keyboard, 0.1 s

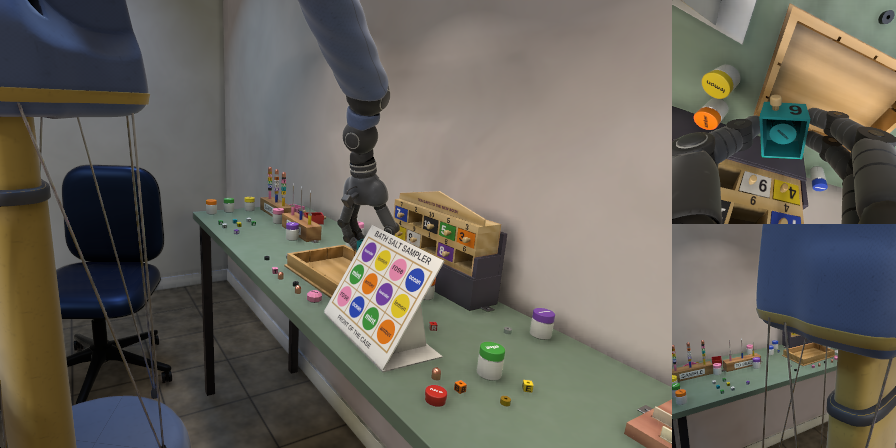R 97 327 1068, 16 97 19, -78 0 63, 48, tips 0 -36 177, 15 35 178, -15 35 178. Base. Camera 442, 1 26 97, 100 -4 0

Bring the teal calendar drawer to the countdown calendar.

> d18 s18 e5 x15
